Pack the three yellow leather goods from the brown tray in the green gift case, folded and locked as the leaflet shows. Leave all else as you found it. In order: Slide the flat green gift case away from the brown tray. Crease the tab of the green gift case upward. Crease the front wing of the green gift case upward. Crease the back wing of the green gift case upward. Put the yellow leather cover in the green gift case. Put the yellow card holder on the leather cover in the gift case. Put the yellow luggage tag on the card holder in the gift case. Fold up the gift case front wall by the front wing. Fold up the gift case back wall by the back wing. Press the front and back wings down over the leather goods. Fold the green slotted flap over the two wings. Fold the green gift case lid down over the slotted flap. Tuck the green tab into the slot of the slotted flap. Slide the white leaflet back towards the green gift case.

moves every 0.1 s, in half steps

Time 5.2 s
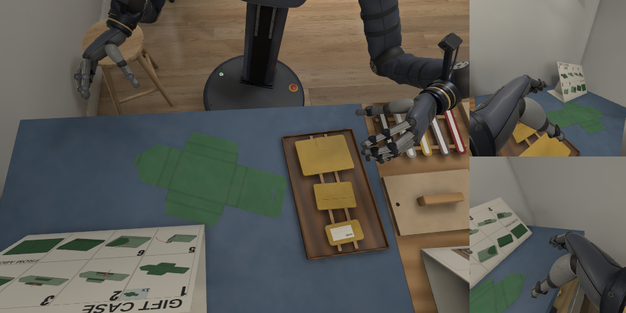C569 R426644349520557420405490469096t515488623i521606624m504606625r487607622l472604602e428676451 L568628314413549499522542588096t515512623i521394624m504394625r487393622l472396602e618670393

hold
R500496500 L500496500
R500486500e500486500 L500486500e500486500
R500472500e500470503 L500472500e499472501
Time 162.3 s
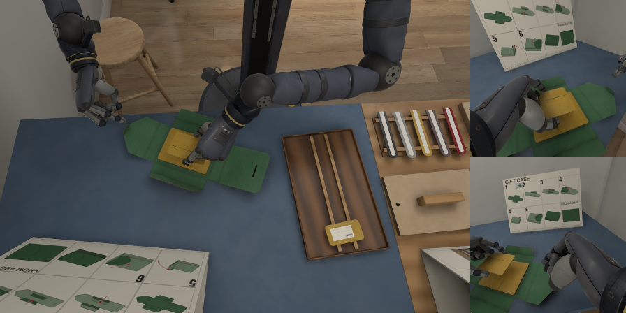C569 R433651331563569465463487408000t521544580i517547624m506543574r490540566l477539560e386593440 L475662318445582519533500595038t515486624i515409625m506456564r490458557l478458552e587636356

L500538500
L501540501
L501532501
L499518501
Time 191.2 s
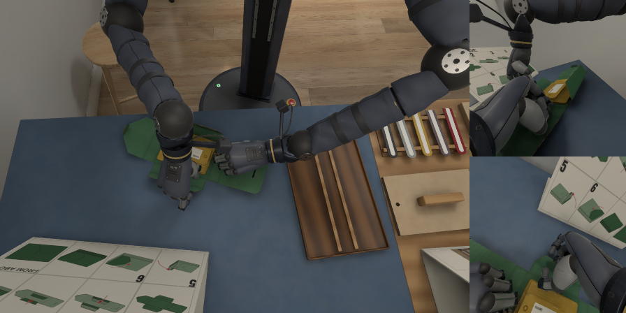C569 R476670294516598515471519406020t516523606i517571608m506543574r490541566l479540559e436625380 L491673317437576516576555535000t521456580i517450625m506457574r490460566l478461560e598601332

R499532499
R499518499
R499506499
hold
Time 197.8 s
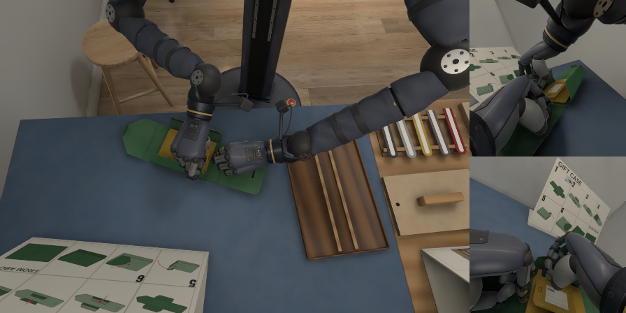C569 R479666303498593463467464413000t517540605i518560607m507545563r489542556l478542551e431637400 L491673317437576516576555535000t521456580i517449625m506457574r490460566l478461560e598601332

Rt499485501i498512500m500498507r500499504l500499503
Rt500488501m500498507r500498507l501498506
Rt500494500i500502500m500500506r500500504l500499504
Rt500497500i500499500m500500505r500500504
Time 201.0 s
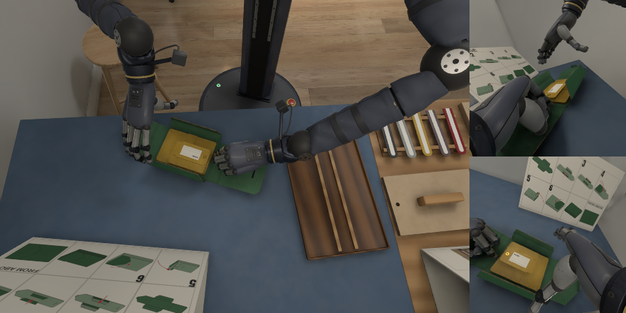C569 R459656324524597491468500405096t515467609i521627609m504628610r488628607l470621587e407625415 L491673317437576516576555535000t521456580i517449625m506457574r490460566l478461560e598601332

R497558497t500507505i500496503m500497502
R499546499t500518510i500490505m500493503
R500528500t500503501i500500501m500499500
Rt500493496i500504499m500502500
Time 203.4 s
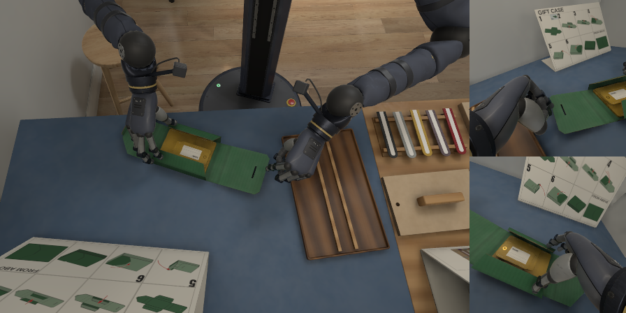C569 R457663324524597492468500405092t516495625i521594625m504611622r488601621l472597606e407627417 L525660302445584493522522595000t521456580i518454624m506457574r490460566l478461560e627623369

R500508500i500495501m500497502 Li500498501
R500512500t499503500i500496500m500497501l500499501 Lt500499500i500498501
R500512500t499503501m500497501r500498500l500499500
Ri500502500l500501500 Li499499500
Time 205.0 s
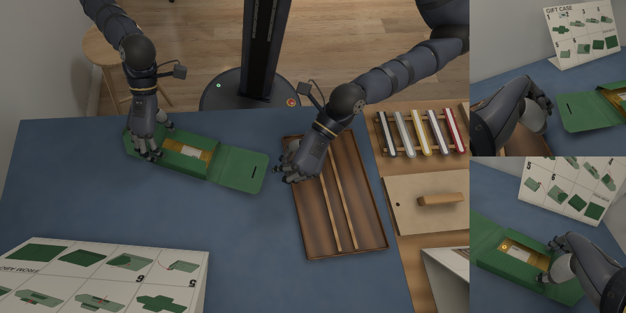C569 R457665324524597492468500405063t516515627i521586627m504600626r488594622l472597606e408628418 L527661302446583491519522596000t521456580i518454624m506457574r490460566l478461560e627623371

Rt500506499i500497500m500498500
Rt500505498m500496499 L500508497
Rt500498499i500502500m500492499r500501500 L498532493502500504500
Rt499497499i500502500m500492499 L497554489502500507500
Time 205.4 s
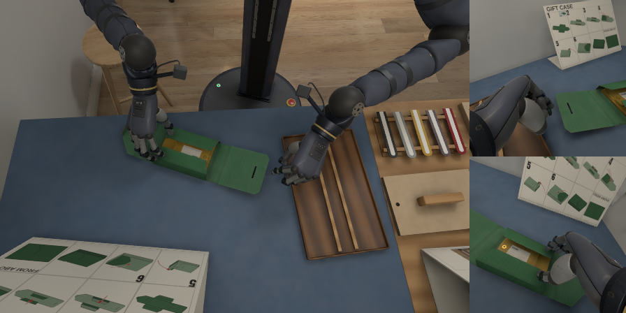C569 R457665324524597491468500405054t516520625i521584627m504596626r488593622l472597606e408628418 L527664301445583492518522596000t521456580i518454624m506457574r490460566l478461560e626624371

Rt499499500i500493500m500491500r500499500l500495502 L495554493
Rt499502499i500482498m500494500r500500499l500482503 L494542500e487514505
Rt499499499i500485498m500496500 L492522503
Rt499497500i500493499m500499500 L490506505
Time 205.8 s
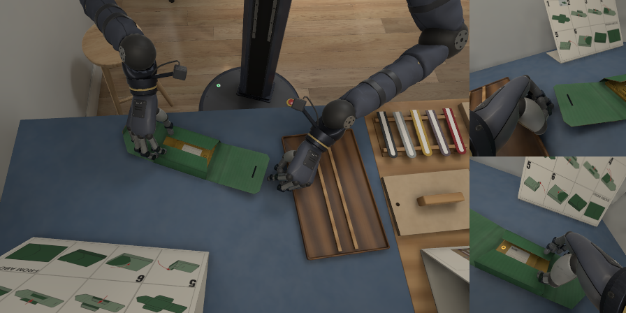C569 R457665324524597492468500405046t516519624i521571625m504589625r488593621l472581609e408628418 L525673301443582492518522596000t521456580i518454624m506457574r490460566l478461560e623628372

Rt499495500r500499500 L490502505i500498501
Rt499485501i500517501m500505500r500502500l500506500 L487500505
Rt500485500i500523500l500518497 L486500503
Rt500487500i500521500m500505500 L489502503i499498501
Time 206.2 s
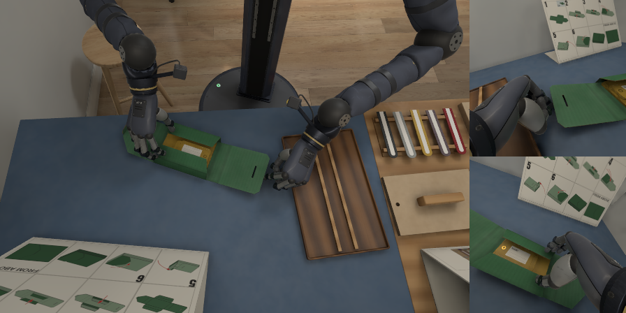C569 R457664324524597491468500405066t515507625i521584626m504592625r488595621l472587609e408628418 L523673302443582492518522596000t521456580i518453624m506457574r490460566l478461560e622629373

Rt500507499i500484499m500494500r500499500l500490500 L493502502
Rl500480502
Ri500480499m500493500
Li499500500
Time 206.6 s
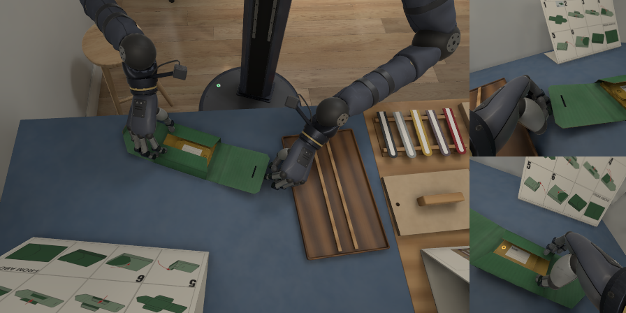C569 R457665324524597492468500405052t516512624i521570625m504588625r488594621l472576609e408628418 L522672302443582492518522596000t521456580i517452624m506457574r490460566l478461560e621630373

Rr500499500 Li500499500
Li500499500
hold
Li499497501
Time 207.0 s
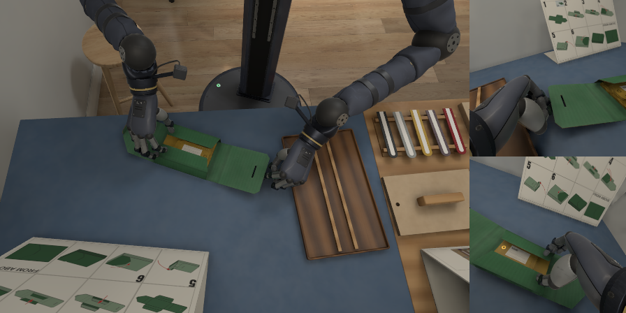C569 R457665324524597492468500405049t516514624i521569625m504588625r488593621l472575609e408628418 L522673302443582492518522596000t521456580i517453624m506457574r490460566l478461560e621630373

Rr500499500 Li499498501
Ri500512500m500513500r500508500l502505500 Li499497501
Ri500516501m500519499l503512499
Ri499517500m500519498r500508500l502515497
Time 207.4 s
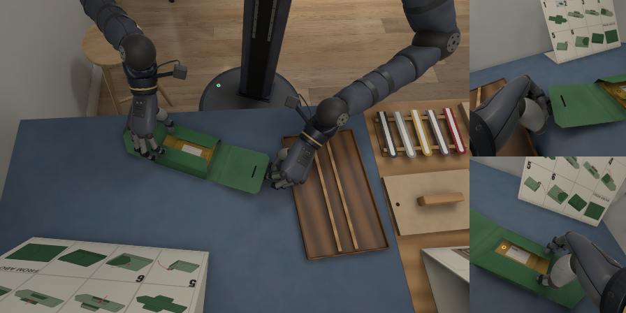C569 R457665324524597492468500405059t515514624i521578626m504598625r488599621l474580609e408628418 L522672302443582492518522596000t521456580i517452625m506457574r490460566l478461560e621630373

Ri499519499m500508499r500506500l501514497
Ri499517498m500499501r500505500l500510498 Li500499500
Ri500515497m500495501r500504500
Ri501503499l499506498
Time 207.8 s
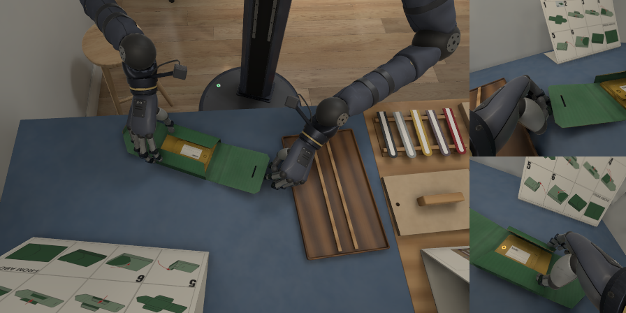C569 R457665324524597492468500405073t515514624i520600624m504605625r488606621l474595606e408628418 L522672302443582492518522596000t521456580i517451625m506457574r490460566l478461560e621630373

Ri501495500m500496500l498507497 Li499497501
Li499496501
Li499497501
Li500501500
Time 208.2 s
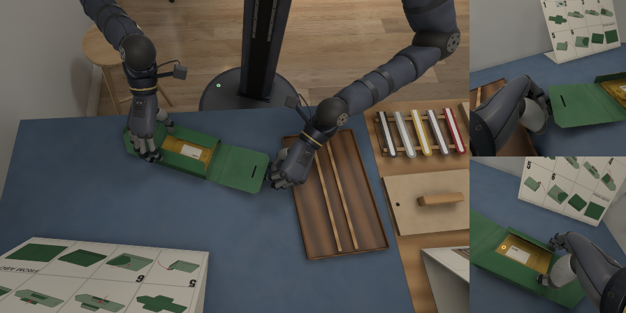C569 R457665324524597492468500405069t516514624i521596624m504602625r488606621l472602603e408628418 L522672302443582492518522596000t521456580i517451625m506457574r490460566l478461560e621630373

Rm500500501l500502499 Li499496501
Li500499500
Rl500502499 Li500501500
R500504500m500499501 Li500499500
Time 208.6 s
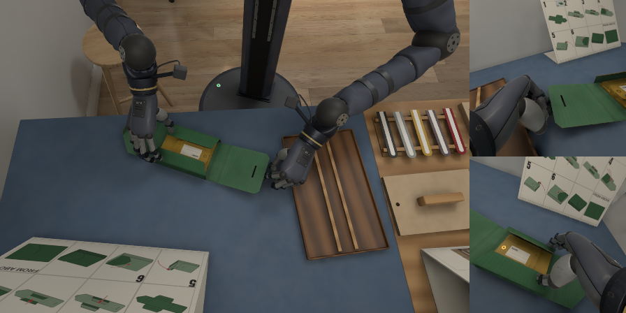C569 R457665324524597492468500405070t516514624i521596624m504602626r488606621l472604602e408628418 L522673302443582492518522596000t521456580i517452625m506457574r490460566l478461560e621630373

R500506500m500498500 Li500499500
R500508500 Li500501500
Rm500497499 Li499498501
hold
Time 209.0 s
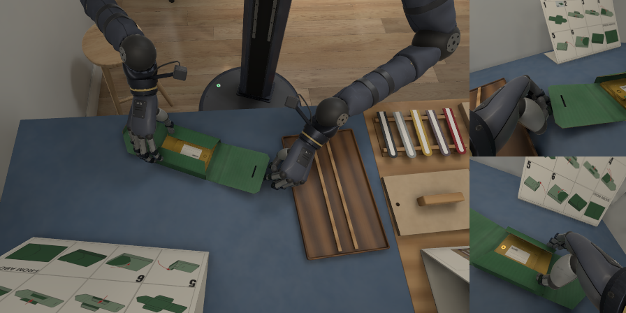C569 R457665323524597491468499405069t516515624i521595624m504601625r488606621l472604602e408628418 L522672302443582492518522596000t521456580i517451625m506457574r490460566l478461560e621630373

L500502500i500502499
hold
hold
R501504501 Li500499500
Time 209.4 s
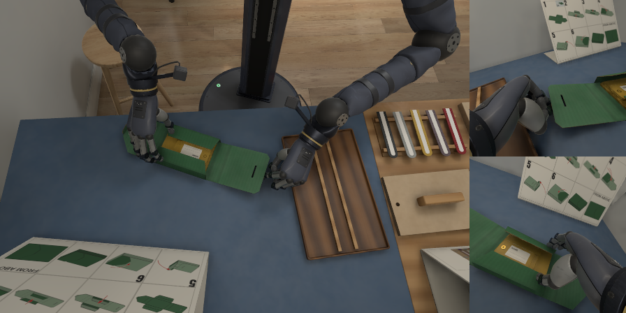C569 R457666323524597491468500405068t516514624i521595624m504600625r488606621l472604602e408628418 L522673302443582492518522596000t521456580i518454624m506457574r490460566l478461560e621630373

hold
L499494501501500501500
L494486503502500507500
L493478505503500511500
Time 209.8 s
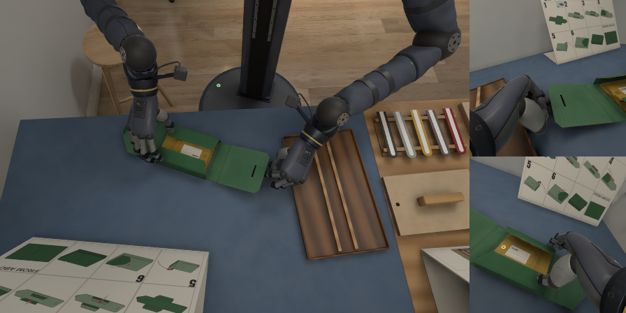C569 R457666323524597491468499405068t515515624i521595624m504600625r488606621l472604602e408628418 L521671302441581492517522596000t521456580i518454624m506457574r490460566l478461560e621630373

L493474507503502511500i499498501
L490470508503502508500
L485466508503500506500i500498501
L476460508502500504500
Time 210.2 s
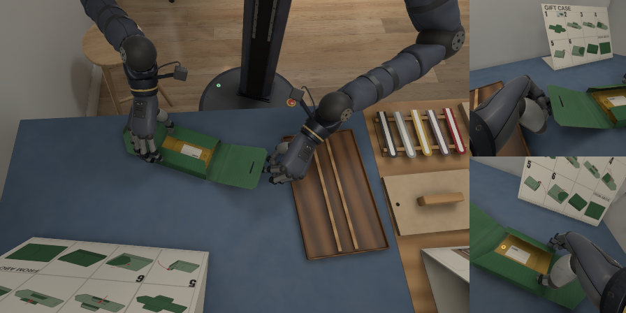C569 R457666323524597491468499405068t515515624i521595624m504600625r488606621l472604602e408628418 L519665304436577495517520597000t521456580i517453624m506457574r490460566l478461560e622629372

L469454510
L462452512
L453452516
L440458521i499499500
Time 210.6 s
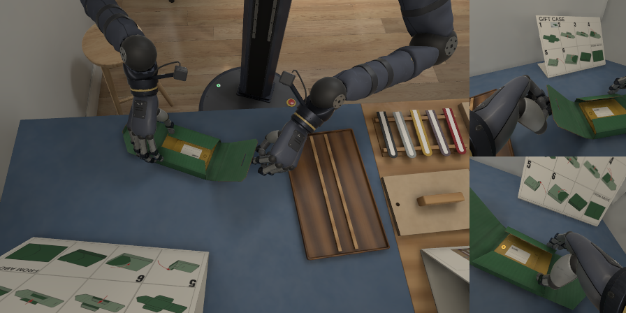C569 R457666323524597491468499405068t515515624i521595624m504600625r488606621l472604602e408628418 L511654307435576495516520596000t521456580i518452625m506457574r490460566l478461560e618631370

L433468523e447524481
L430480523
L432496524i500501500
L435508524i500501500
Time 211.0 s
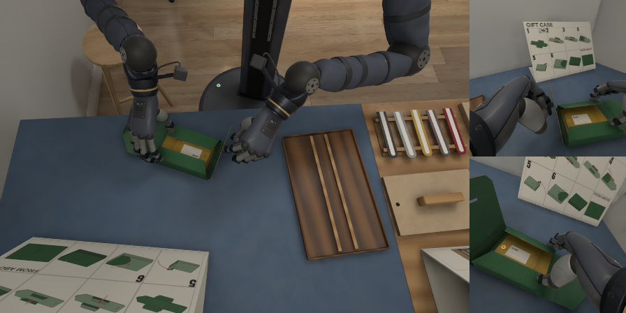C569 R457666323524597491468499405068t515515624i521595624m504600625r488606621l472604602e408628418 L496650312435576495517520596000t521456580i517452625m506457574r490460566l478461560e604637367

L440514521
L444522519i500499500
L450526516i500499500
L460532515e466514510
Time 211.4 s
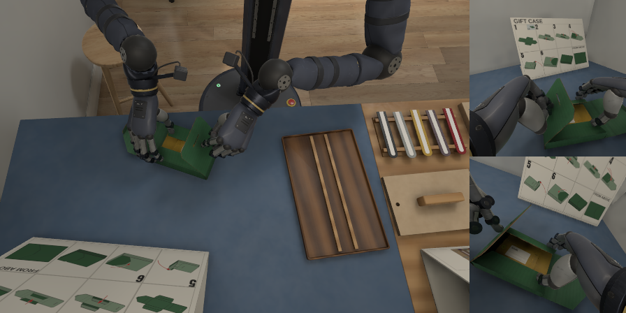C569 R457666323524597491468499405068t515515624i521595624m504600625r488606621l472604602e408628418 L483654316435576495517520596000t521456580i517453624m506457574r490460566l478461560e592643370

L468536511
L476536508i499497501
L483534506i499497501
R500502500m500503501 L487530505i499497501
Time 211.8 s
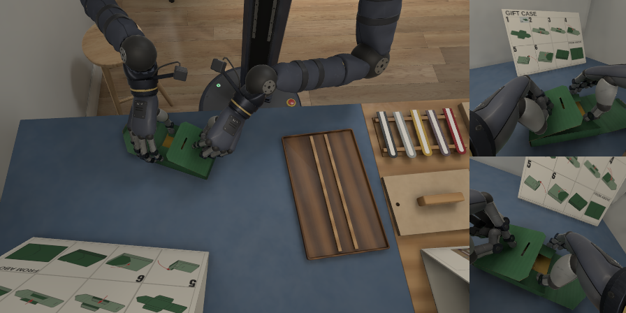C569 R457666324524597491468500405068t515515624i521595624m504600625r488606621l472604602e408628418 L478662318435576495517520596000t521456580i517453624m506457574r490460566l478461560e588645372

Rm499504501 L492526503
L494520503
Rm499500500 L493512502
Rm500498500 L493510502
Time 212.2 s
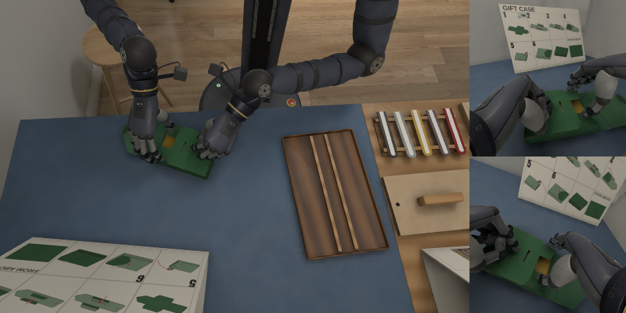C569 R457666324524597492468500405069t515515624i521595624m503604626r488606621l472604602e408628418 L476665319435576495517521596000t521456580i517451625m506457574r490460566l478461560e586646374

hold
Rm501499500
hold
hold
R493478502e486486498
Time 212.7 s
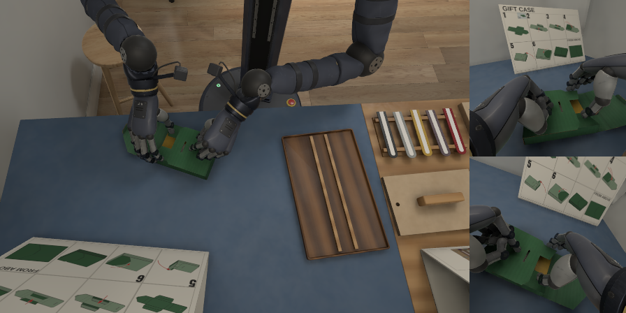C569 R457666324524597492468500405068t515515624i521595624m504602626r488606621l472604602e408628418 L475665319435576494516521596000t521456580i517452625m506457574r490460566l478461560e586646374

R480458507497500497500
R453460516490502491500
R429478527484506482500
R411494535478508477500 Li499500500
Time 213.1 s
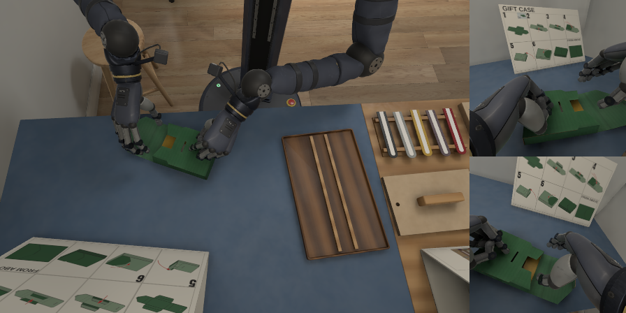C569 R448658327531594484466495406069t515515624i521595624m504602626r488606621l472604602e400621427 L475665319435576495516521596000t521456580i517452625m506457574r490460566l478461560e585646374

R401506537473510473500
R400510538470510473500 Li499500500
R407510537473508476500 Li500501500
R443506521484504485500
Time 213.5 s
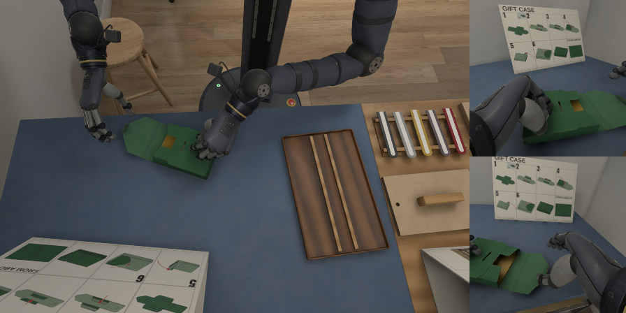C569 R428659335546581464458484411069t515515624i521595624m504602626r488606621l472604602e392607449 L475665319435576494516521596000t521456580i517451625m506457574r490460566l478461560e586646374

R482502505
hold
hold
hold
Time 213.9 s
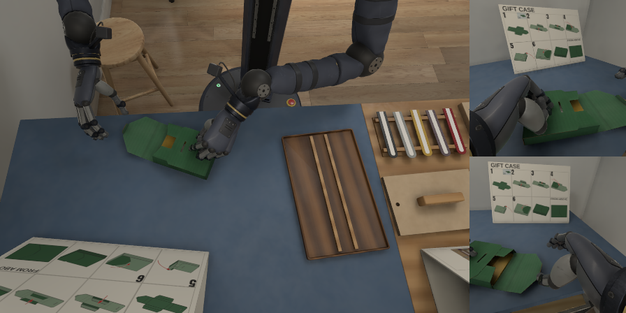C569 R426659336547579461457483411069t515515624i521595624m504602626r488606621l472604602e392606451 L475665319435576494516521596000t521456580i517452625m506457574r490460566l478461560e585646374

Rt516506501i501508498m500504500r500501500
Rt542528493i502522493m500517498r499508498l499502499
Rt553551477i504535484m500536489r498516494l496506496
Rt536567460i504536479m500543479r496529484l492512491
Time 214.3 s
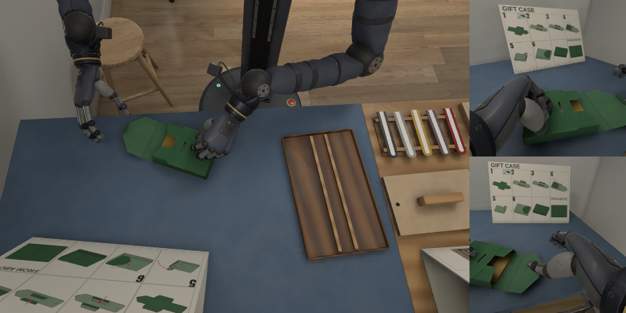C569 R426659336547579461457483411065t555538619i523616617m504620623r487615619l471607601e392606451 L475665319435576494516521596000t521456580i517452625m506457574r490460566l478461560e585646374

Rt503565455m500532479r496526482l490514488 Li500501500
Rm500514489r497519484l492513487
R499502499t488519485i501505495m500505495r499506494l496505494
Rt494502500i497493507m500494506r500500501
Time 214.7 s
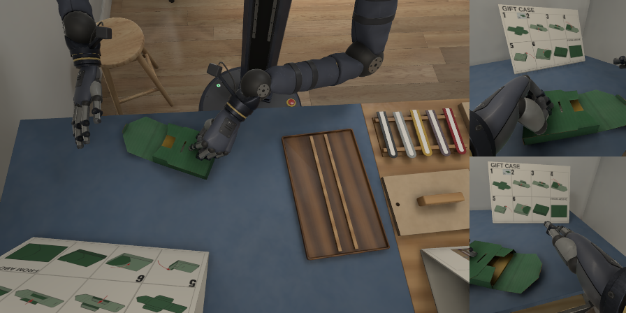C569 R425659336547579461457483411029t561602574i526640601m504651604r483641601l461620589e392606450 L475665319435576494516521596000t521456580i517452624m506457574r490460566l478461560e585646374

Rt496487510i491464524m499459521r501475517l499495504
Rt489472514i491429528m500411508r503431516l505461515
Rt477459509i495420515m502405470r506406481l513428496
Rt467457497i499446503m503437450r506428448l515430468
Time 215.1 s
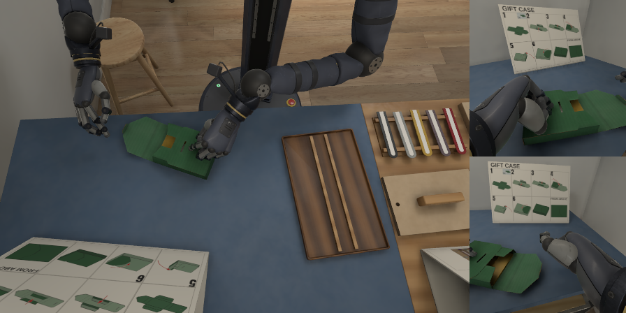C569 R425660335547579461457483411000t548577588i516577629m504565613r486572616l472578606e392606450 L475665319435576494516521596000t521456580i517452624m506457574r490460566l478461560e585646374

Rt476469493i500476497l505459458
Rt485481496l504491472
Rt493493498i500496499m500499496r500500494l504500491
R497506500500502497500t497498498l502500495
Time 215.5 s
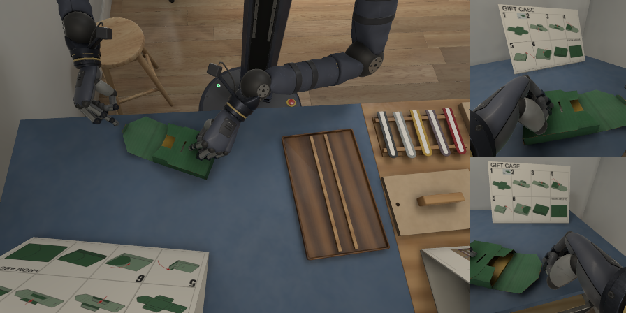C569 R425660336547579461457483411000t523545582i516553626m506544575r490540567l477538563e392606450 L475665319435576494516521596000t521456580i517452624m506457574r490460566l478461560e585646374

R487530505493504493500t498499498i501495499l501500496
R481556509488506489500
R488562508
R500548500497502497500
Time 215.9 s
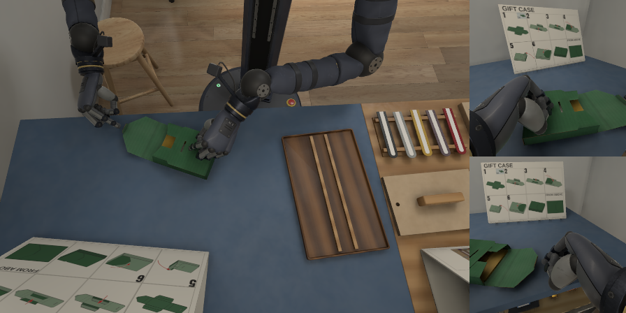C569 R423669337550574456453481414000t521544580i517548625m506544574r490540566l478538559e396612453 L475665319435576494516521596000t521456580i517452624m506457574r490460566l478461560e585646374

R511526497
R518508495
R518500492 Li500499500
R517498494
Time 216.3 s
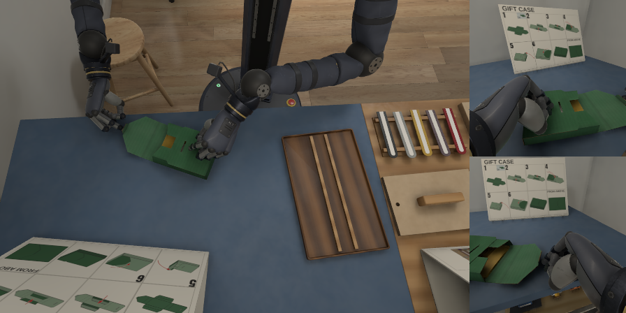C569 R426672336550574455453480414000t521544580i517548625m506544574r490540566l478538559e399617452 L475665319435576494516521596000t521456580i517453624m506457574r490460566l478461560e585646374

R518488492
R520476493
R524464492
R528456490i500499500e498498496
